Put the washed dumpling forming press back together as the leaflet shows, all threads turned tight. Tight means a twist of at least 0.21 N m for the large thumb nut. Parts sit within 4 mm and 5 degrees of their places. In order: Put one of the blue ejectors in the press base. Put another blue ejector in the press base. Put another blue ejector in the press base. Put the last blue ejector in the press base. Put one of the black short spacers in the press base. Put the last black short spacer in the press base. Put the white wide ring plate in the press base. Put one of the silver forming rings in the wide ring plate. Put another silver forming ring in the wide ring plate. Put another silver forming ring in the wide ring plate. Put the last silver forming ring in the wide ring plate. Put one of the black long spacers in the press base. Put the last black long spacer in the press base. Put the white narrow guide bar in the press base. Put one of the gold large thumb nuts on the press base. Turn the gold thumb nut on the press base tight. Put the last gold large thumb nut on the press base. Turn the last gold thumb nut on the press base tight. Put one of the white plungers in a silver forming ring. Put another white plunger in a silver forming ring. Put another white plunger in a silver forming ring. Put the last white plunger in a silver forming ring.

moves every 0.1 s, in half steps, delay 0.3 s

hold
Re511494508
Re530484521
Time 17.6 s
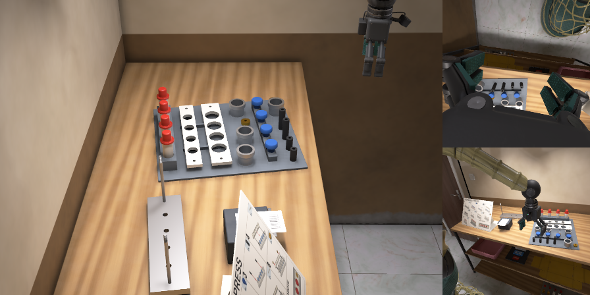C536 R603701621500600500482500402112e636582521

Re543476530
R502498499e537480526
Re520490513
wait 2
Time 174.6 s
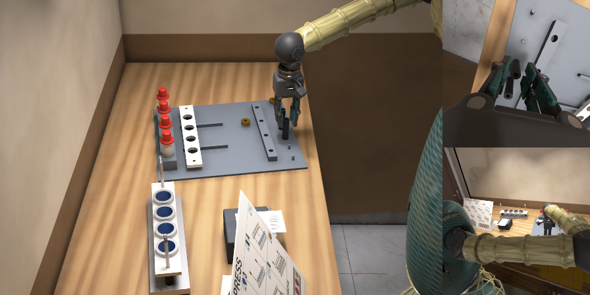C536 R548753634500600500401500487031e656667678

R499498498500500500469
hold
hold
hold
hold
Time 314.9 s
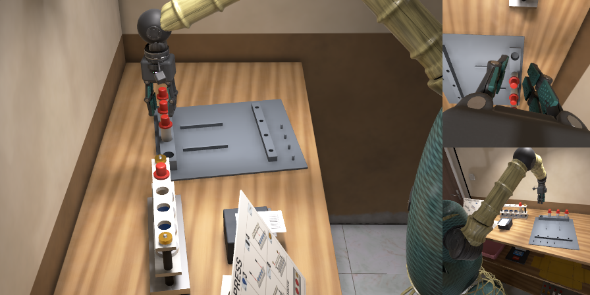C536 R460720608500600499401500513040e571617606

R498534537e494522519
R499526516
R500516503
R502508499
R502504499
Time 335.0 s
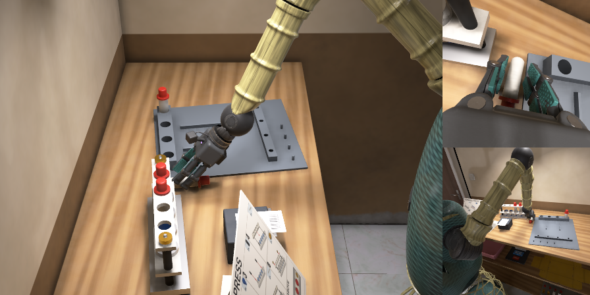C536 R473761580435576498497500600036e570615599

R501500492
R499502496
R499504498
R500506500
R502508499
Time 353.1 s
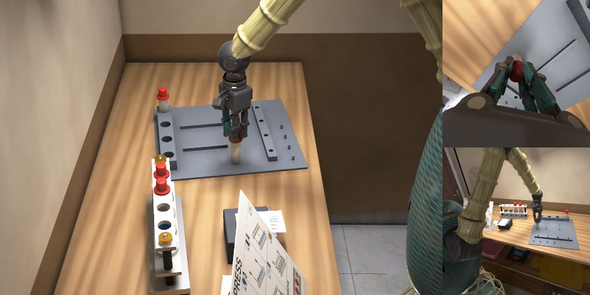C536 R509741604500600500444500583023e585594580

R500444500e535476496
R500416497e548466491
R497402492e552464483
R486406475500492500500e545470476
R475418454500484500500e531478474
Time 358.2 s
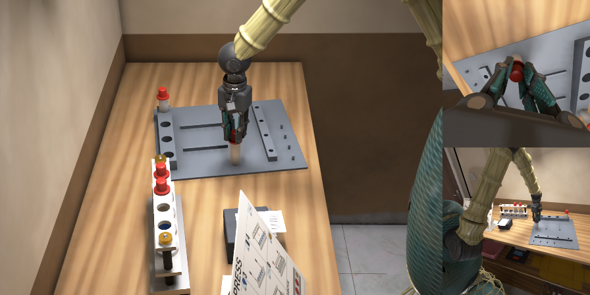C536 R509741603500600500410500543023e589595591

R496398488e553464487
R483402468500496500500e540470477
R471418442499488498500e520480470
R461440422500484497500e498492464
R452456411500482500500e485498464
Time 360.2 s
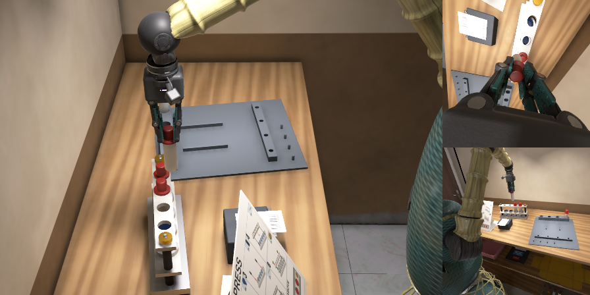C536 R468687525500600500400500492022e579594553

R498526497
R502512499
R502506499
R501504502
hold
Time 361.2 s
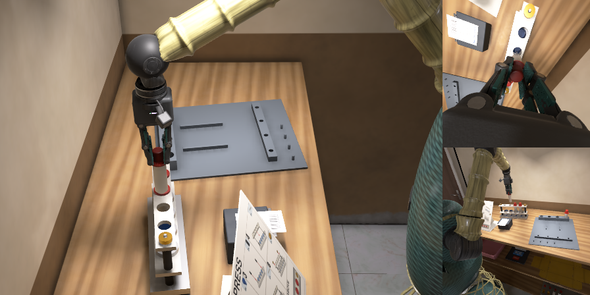C536 R465696519500600500401500489022e574598550

R501536494
R503526500
R502518499
R500510500
hold
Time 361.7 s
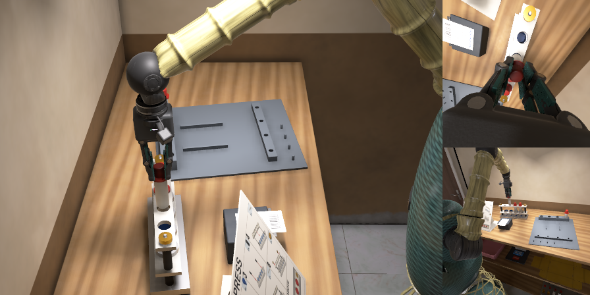C536 R465706517501600499401501489022e570601549

hold
R502498499
R502502499
R500522500
R500544500e482516506
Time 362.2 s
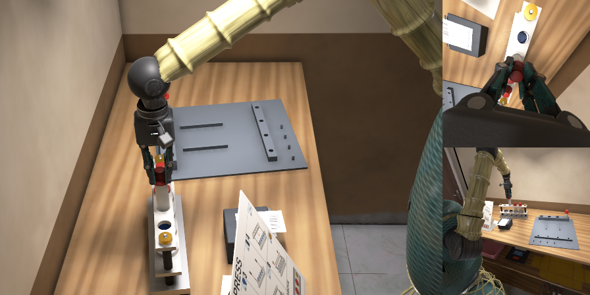C536 R465707517501600499401501489022e570601549

R500560500
R500564500
R502556499500500500500
R502542499
R501528502
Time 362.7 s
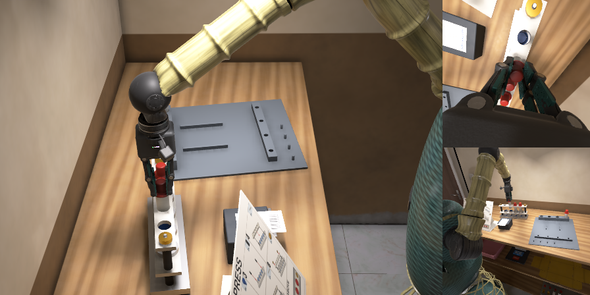C536 R465719517501600498401501489022e566605549

R501518502
R500508500
hold
hold
R500502500500500500510
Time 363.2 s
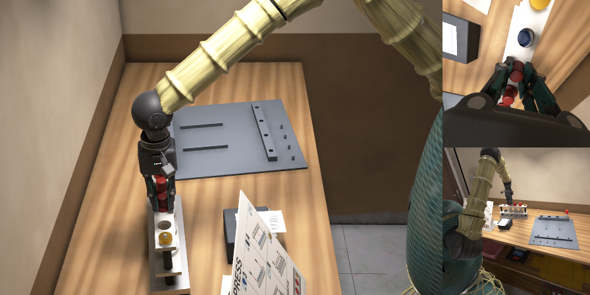C536 R465726517501600499401501489022e563608549

hold
hold
hold
R502484499
R500458500
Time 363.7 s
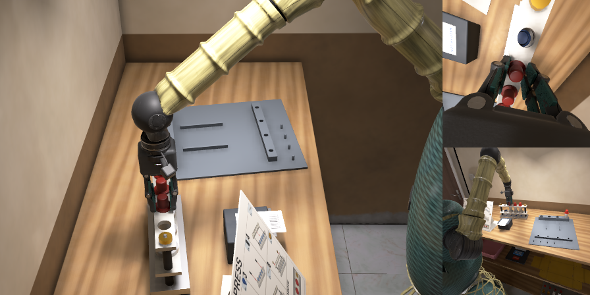C536 R465727517501600499401501489033e563608548

R499432506e522478513
R499412516e528474521
R497422542500498500507e526476531
R494452575500496500500e516486548
R491486597499494498500e504498562
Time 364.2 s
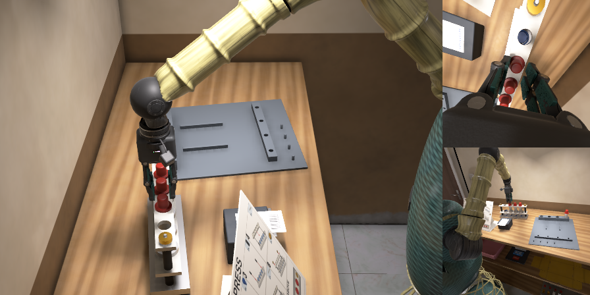C536 R465711519500600499401500488033e568603551

R488504604499494498500e499506566
R491512604500494500500e498508564
R493512603501494502500e500510563
R491510604503494500500e500512560
R491512607502494499500
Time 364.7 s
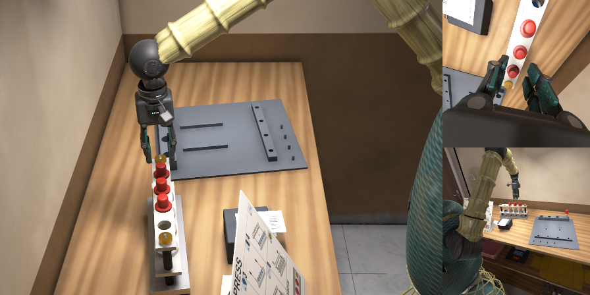C536 R463708543501600498401501484040e570602567

R490514606500494500500
R490512603501494502500
R493512603501494502500e502520559
R491512604501494502500e500524560
R490512606501494502500e501524557
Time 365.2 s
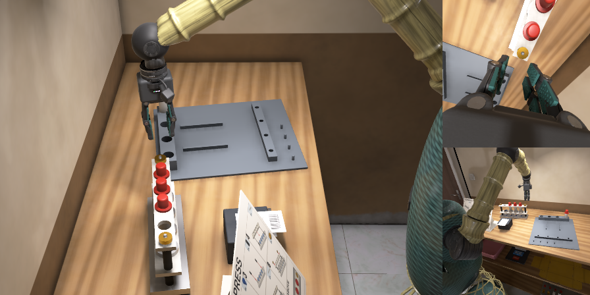C536 R461712572501600499402501478040e570607583

R491512604e498526554
R491512604501496502500e500528553
R491512604500494500500e499532551
R490512603502494499500e497534550
R490512603503494500500
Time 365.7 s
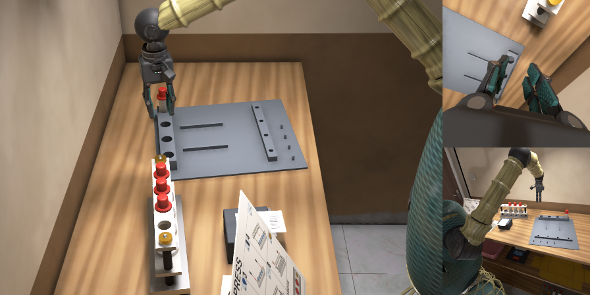C536 R459716604500600499404500473040e570614600

R490512603501494502500
R491512604501494502500
R491512604501494502500
R490514603501494502500
R490514606501494502500e491554542
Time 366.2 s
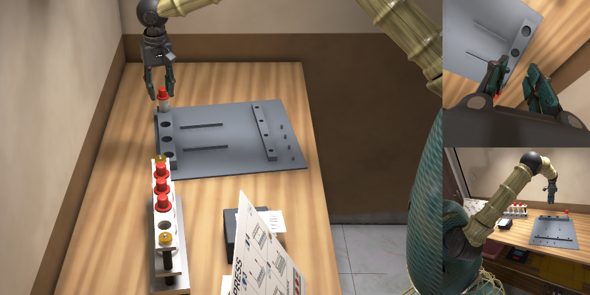C536 R457719631500600499405500468040e569624613

R491512604503494500500e490558540
R492518589503496500500
R494528565501496502500
R495532536
R498524514
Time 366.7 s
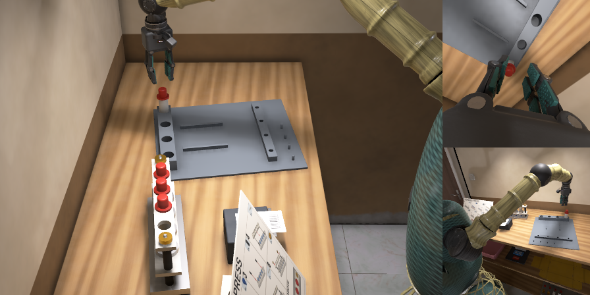C536 R455723659500600500407500463040e566639623

R500516503
R502508499
hold
R500500500
hold
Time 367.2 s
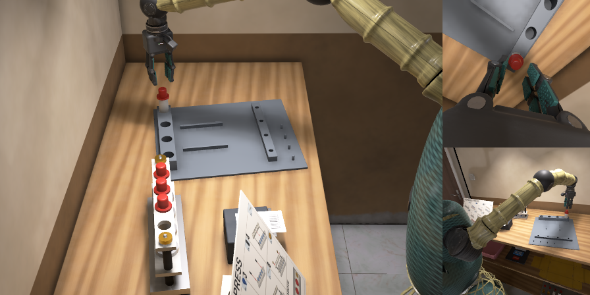C536 R455729664500600500408500462040e565644625

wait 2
R500524497500500500497
R500550497
R502556499
R502544499
R502524499
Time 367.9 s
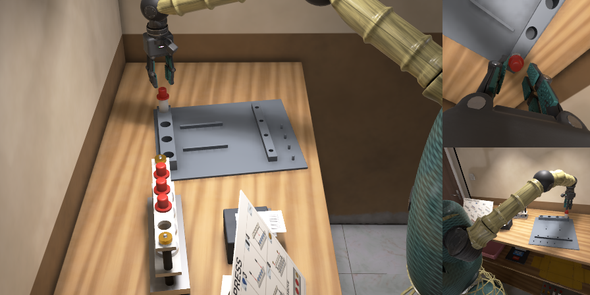C536 R455735664500600500408500462037e564646626

R500510497
hold
hold
R500500500500500500463
hold
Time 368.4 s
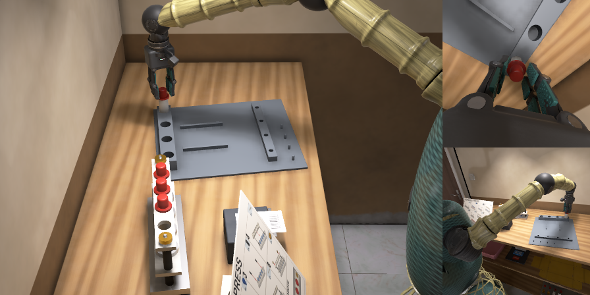C536 R455742664500600500408500462037e563648626

hold
hold
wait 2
R500472497
R500440497
R502410496e515466496
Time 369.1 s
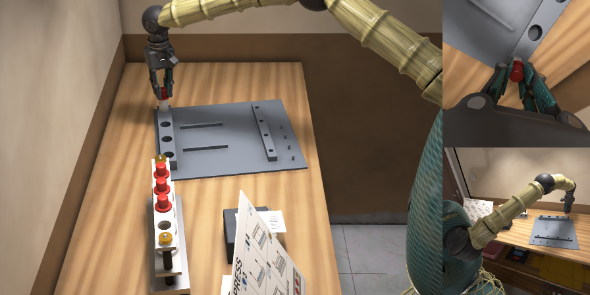C536 R455742664500600500408500462023e563648626

R502400489e514462492
R503406468e516450481
R504420439e517444472
R508442414e519440468
R508462398e516442465
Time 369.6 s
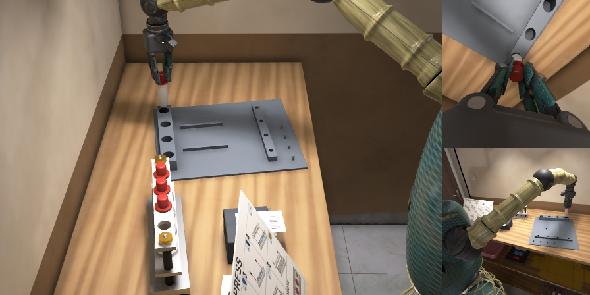C536 R455722662499600500408499462023e567638623

R509472393e514444462
R509476396e511452462
R509476396499500498500e510456460
R509476396e509458458
R509474396e509460456
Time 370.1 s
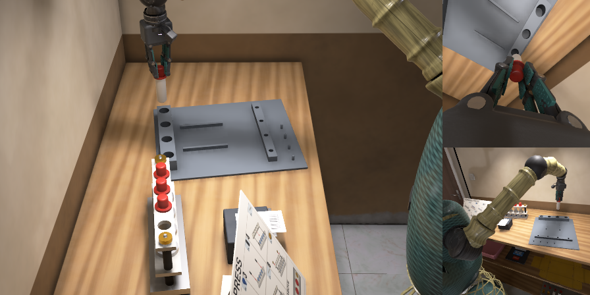C536 R457710637500600500408500462023e571622613

R510476397e509464456
R509476396e508466454
R509474393e507466452
R510476394e505468451
R510476397500502500500e504472449
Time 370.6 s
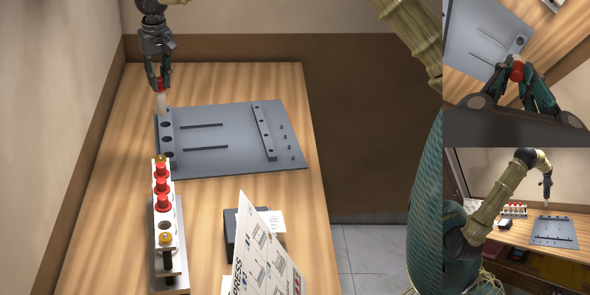C536 R459703606500600500408500462023e574611601

R509476396e504474449
R509476396e503476448
R509476396e501478449
R509476396
R509476396
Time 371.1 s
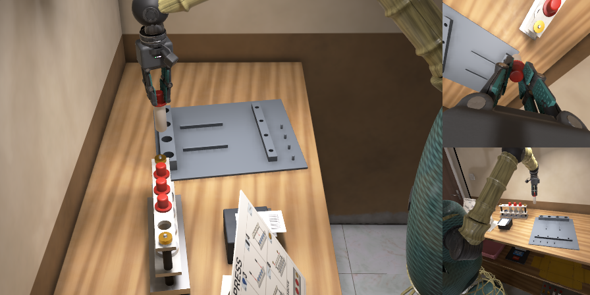C536 R461696577500600501407500462023e575603586

R509476396
R509476396e500488447
R509476396e500490447
R509476396e501492444
R509476396e499494443
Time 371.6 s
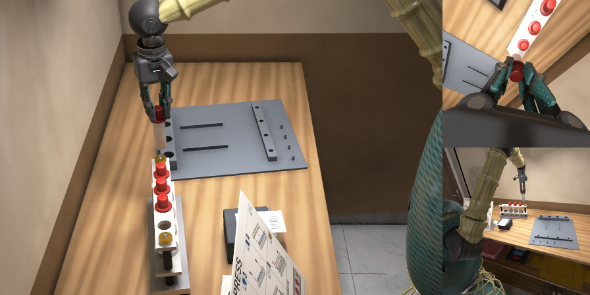C536 R463691551500600500407500462023e576598571

R509476396499502498500e499494443
R510480397e498496441
R510498400e495502444
R507518407e490510447
R503538435e487512462
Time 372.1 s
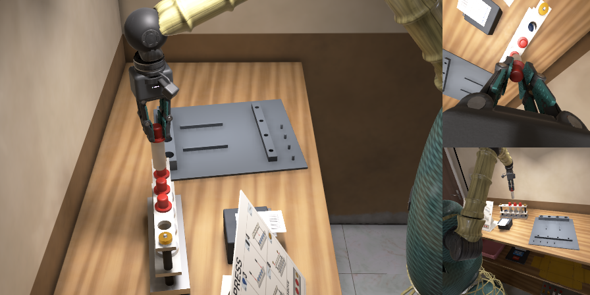C536 R465684519500600500407500463023e576596554

R503550465e486512481
R503542488e489510496
R502526499
R501512502
R500506500
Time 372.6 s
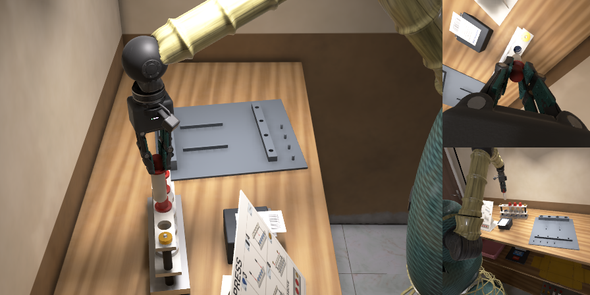C536 R466692504500600500407500463023e572599545

R500502500
hold
hold
hold
R504520489
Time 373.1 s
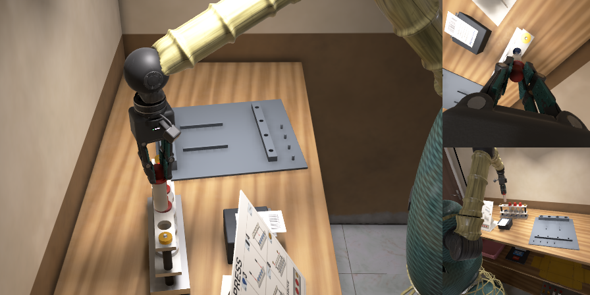C536 R466695504500600500407500463023e572600545

R507540482499500498500e483514510
R505546486e478520527
R502540496e481516522
R503528500
R502518499
hold
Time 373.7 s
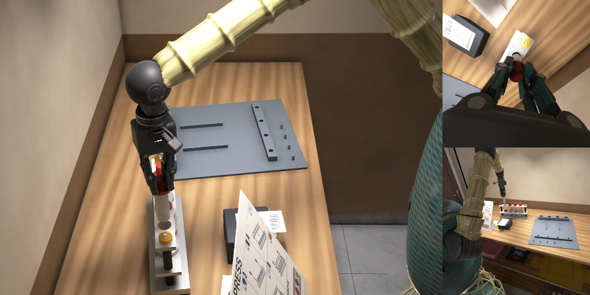C536 R467704502501600499407501463023e568603548

R500504500
hold
hold
R500520500
R500544500
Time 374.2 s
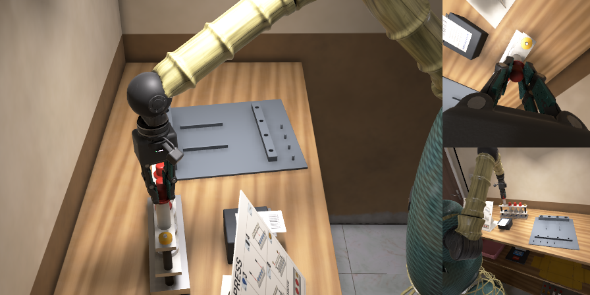C536 R467707502501600499407500463023e567604548

R500562500
R500564500
R502556499e481520502
R503544500
R501530502
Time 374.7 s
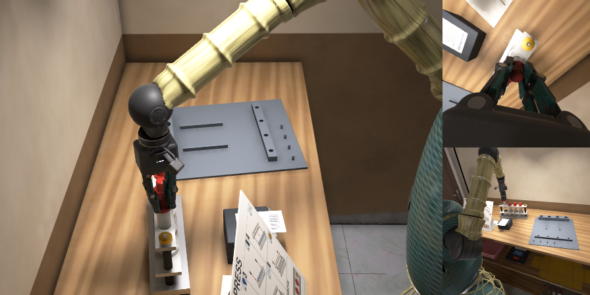C536 R467717502501600499407501463023e563608547

R500518500
R500508500
hold
hold
R502502499500500500510
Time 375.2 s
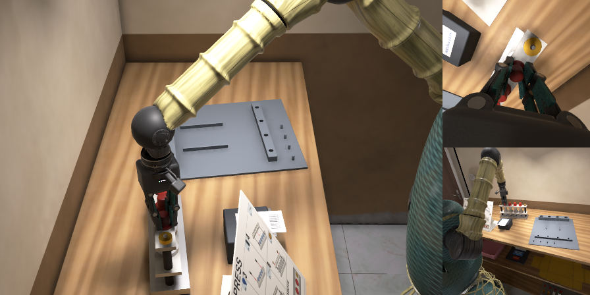C536 R467726502501600499407500463023e561610547

hold
hold
hold
R500484500
R500460500
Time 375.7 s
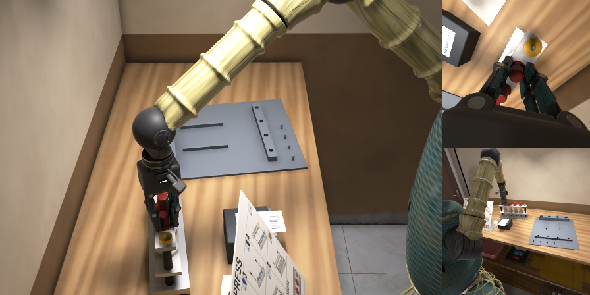C536 R467727502500600499407500463033e561610547

R502434506
R504414515e530468520
R507406530500500500540e536466531
R512410546499500498540e539464538
R512424549499500498540e535468536
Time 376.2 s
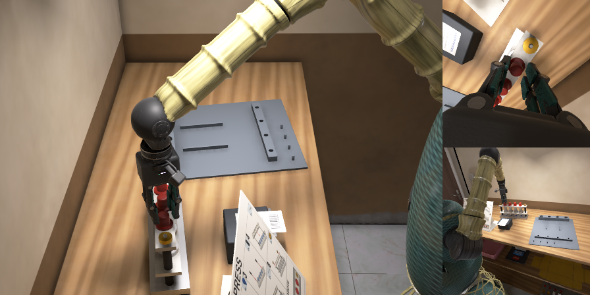C536 R467716502500600499407500463033e566605549

R510444540500500500540e526476528
R505466524502500499539e518488517
R502486509
hold
R500500500
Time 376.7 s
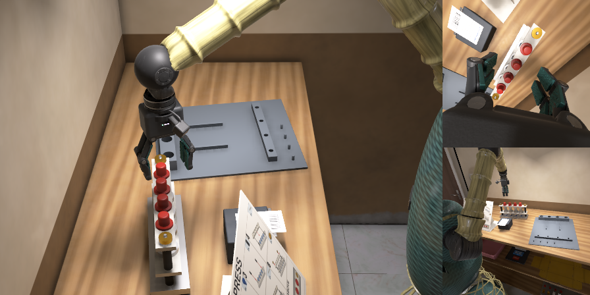C536 R470696513500600499407499463099e574598557

hold
hold
hold
hold
hold
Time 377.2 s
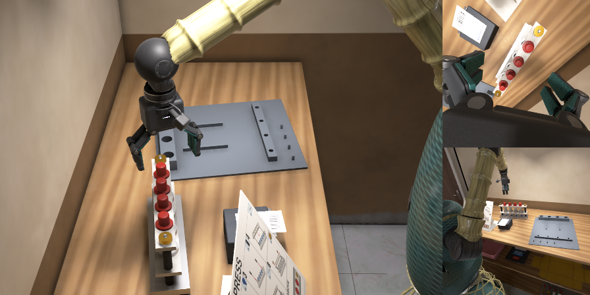C536 R470695514501600499407500463112e574598557

hold
hold
hold
hold
hold
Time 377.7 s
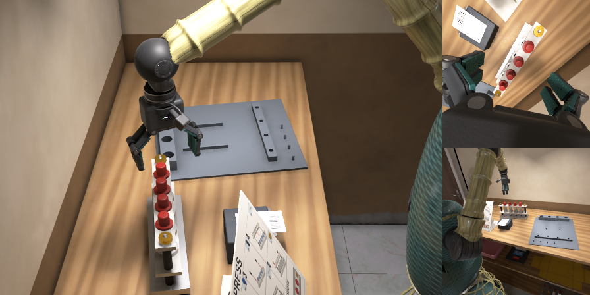C536 R470695514501600499407500463112e574598557

done
